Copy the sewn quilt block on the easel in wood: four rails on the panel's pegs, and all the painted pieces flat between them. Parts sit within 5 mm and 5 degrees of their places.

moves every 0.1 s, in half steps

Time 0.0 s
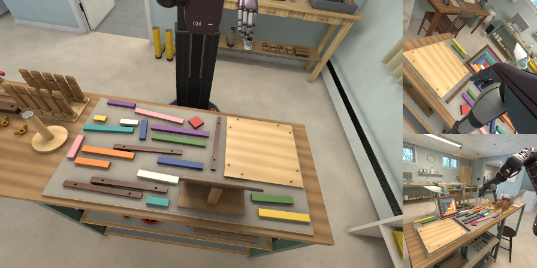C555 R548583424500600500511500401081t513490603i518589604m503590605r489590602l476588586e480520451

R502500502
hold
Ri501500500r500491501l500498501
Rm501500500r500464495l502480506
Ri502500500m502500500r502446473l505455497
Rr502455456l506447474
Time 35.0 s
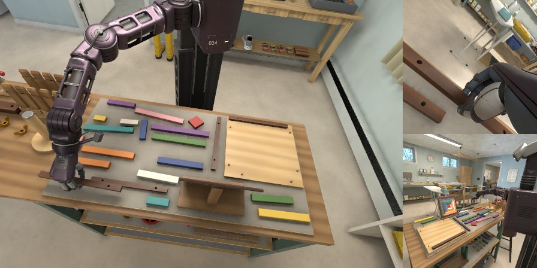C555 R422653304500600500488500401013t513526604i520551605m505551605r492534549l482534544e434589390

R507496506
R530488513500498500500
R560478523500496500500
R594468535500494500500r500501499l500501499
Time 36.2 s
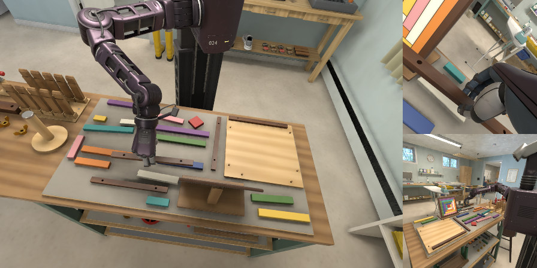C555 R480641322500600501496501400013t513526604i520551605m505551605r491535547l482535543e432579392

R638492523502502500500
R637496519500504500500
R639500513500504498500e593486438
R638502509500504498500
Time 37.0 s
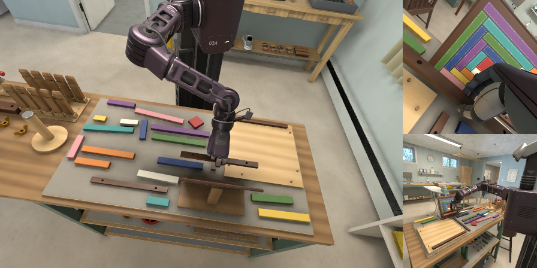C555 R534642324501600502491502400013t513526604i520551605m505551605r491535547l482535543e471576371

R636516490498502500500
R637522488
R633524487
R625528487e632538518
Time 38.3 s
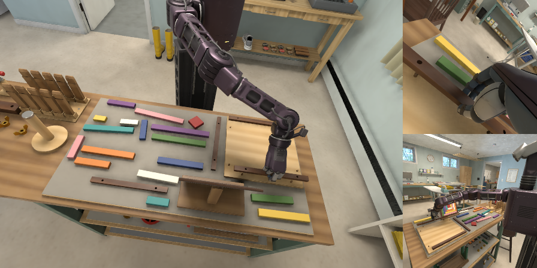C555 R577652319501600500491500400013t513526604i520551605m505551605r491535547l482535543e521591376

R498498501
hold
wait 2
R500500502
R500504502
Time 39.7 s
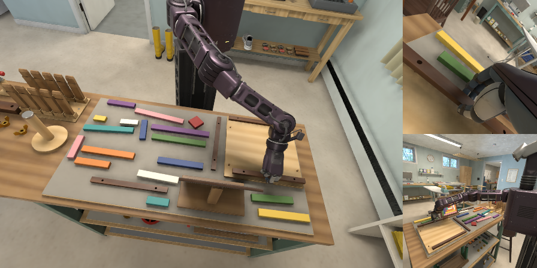C555 R576656318501600500491500400013t513526604i520551605m505551605r491535547l482535543e521594376

hold
R501504502
R501502502
R501504502
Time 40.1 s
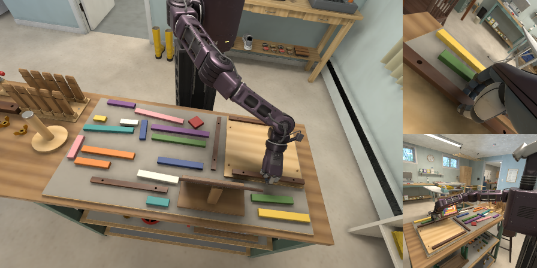C555 R576658318501600500491500400013t513526604i520551605m505551605r491535547l482535543e522595377

R500504502
R500504502
R500504502e500514500
R501504502
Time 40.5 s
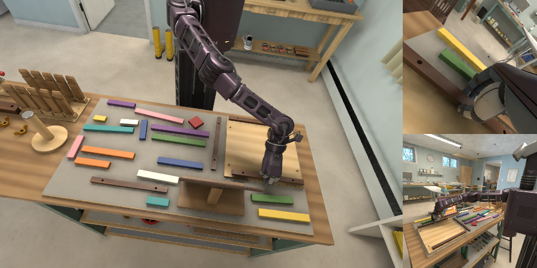C555 R576659318501600500492500400013t513526604i520551605m505551605r491535547l482535543e522596377

R500506502
R501506502
hold
hold
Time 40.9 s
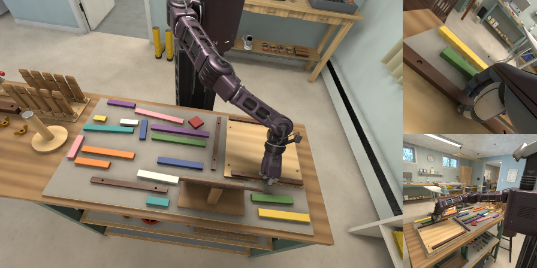C555 R576660318501600500491500400013t513526604i520551605m505551605r491535547l482535543e522598377

Rm500492497r500501499e502508500
hold
hold
hold
hold
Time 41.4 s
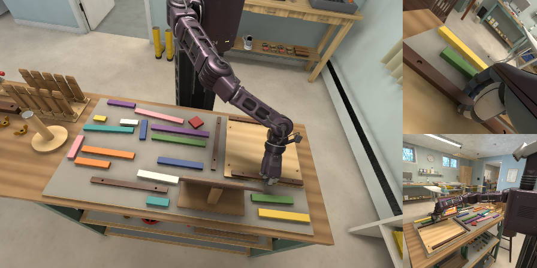C555 R576660318501600500491500400013t513526604i520551605m506551605r492536547l482535543e522598378

hold
hold
R501500504
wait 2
R501500502
hold
Rt501514496i499493498m499494498
Rt500505499i500498499m500498499
Rt500499500i500501500m500501500
Rt500497500i500503500m500503500
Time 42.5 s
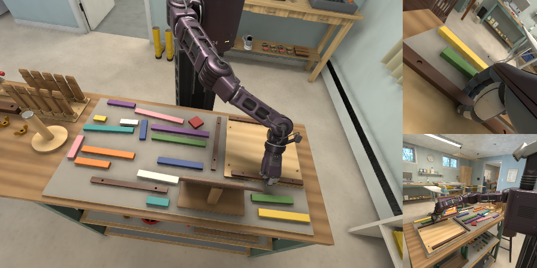C555 R576660318501600500491500400016t513524605i520553605m506553606r492536547l482535543e522598377

Rt500495500i500505500m500505500
Rt500493500i500507500m500508500r500499503l500499503
Ri500505500m500508500l500499502
Rt500495500m499507500r500498506l500499504
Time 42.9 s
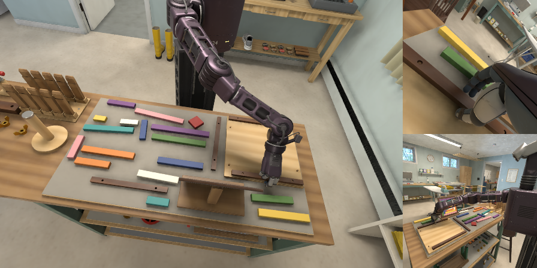C555 R577660318501600500492500400029t513519604i520559605m506560605r492535549l482535545e522599377

R500496502m499501500r500499503l501498503
R500486502m500499500l501498503
R500472502t500501500m500498500r500500502l501499503
R501460506t500502500m500498500l500499502
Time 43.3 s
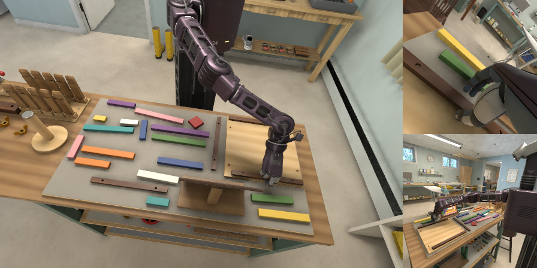C555 R576657319501600500492500400030t513517604i520559605m505560605r492534553l482533548e521597377

R497456512m500499500
R474462514502504500500r500500502l500500501
R441470512502508500500t500501500
R408472515500512500500e401464466
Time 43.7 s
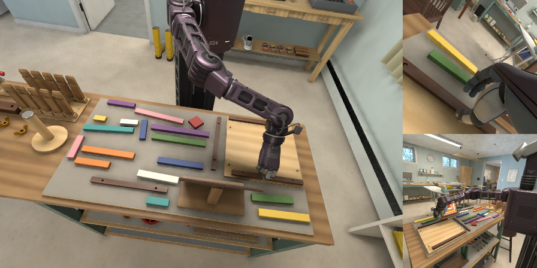C555 R569650321501600500488500401028t513519604i520559605m505560605r492534555l482532550e513592373

R387470518500514500500e390438469
R377472523500516500500
R375474525502516500500
R372482526502516500500e406418504
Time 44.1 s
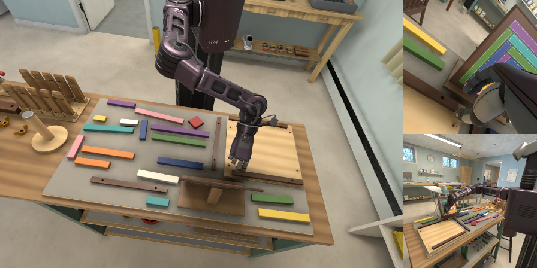C555 R546645325502600500478500402028t513519604i520559605m505560605r492534555l482533550e490582368

R371484522502514500500e408418513
R368488519502514500500e401442519
R369496513502510500500
R370502503501506502500
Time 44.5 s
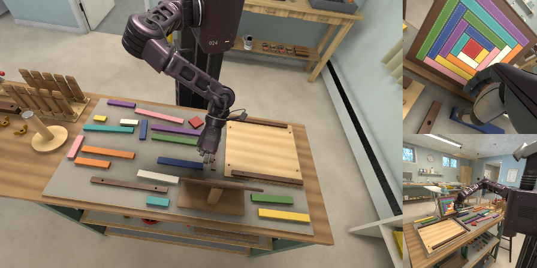C555 R520643328502600500471500404028t513519604i520559605m505560605r492534555l482533550e470571372

R370506493
R374508484501498502500
R379512474500496502500e403532544
R380514467500492502500e412536547
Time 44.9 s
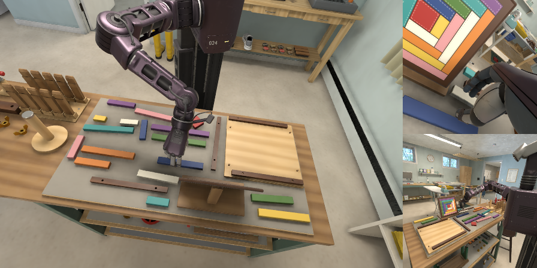C555 R495646324501600500472501404028t513519604i520559605m505560605r492534555l482533550e450575379

R382518459500490502500e423542547
R384520453500486500500
R384524451500484502500
R392526453498484501500
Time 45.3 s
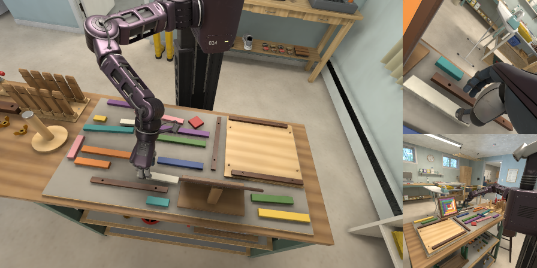C555 R472650314500600501482501402028t513519604i520559605m505560605r492534555l482533550e438581387

R402526455498484501500
R424522465498486501500
R447516475498490501500
R474508489
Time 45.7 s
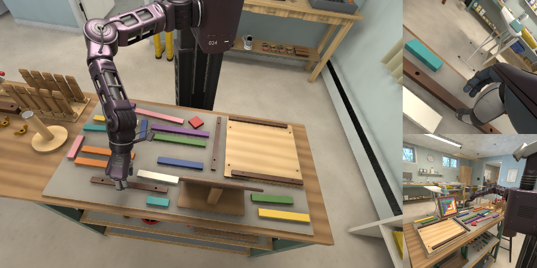C555 R457655308500600500490500401028t513519604i520559605m505560605r492534555l482533550e435585389

R492500498500498500500
R501498502
hold
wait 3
R504500501
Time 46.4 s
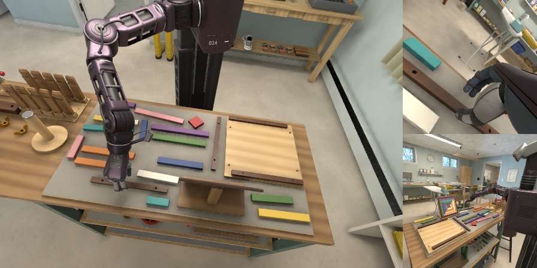C555 R457655307500600500490500400028t513519604i520559605m505560605r492534555l482533550e435585389

hold
hold
R501498502
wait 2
R501514502
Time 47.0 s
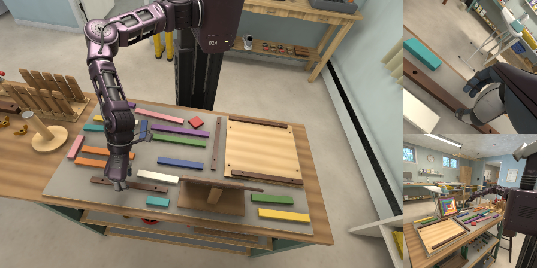C555 R457655307500600500490500400028t513519604i520559605m505560605r492534555l482533550e436585389

R500530502
R500536502e511508490
R500530502
R501520502
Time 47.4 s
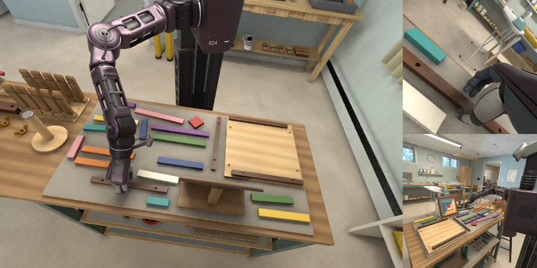C555 R457661307500600500490500400028t513519604i520559605m505560605r492534555l482533550e437586387

R501514502
hold
hold
hold
Rt500505500i500495500m500495500
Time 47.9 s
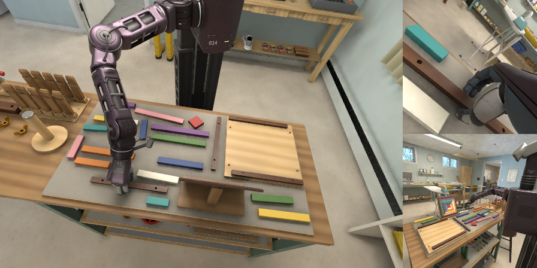C555 R457663307500600500490500400028t513519604i520559605m505559605r492534555l482533550e438587387

hold
Rt500505500i500495500m500495500
Rt500504500i500495500m500495500
Rt500504500i500495500m500495500
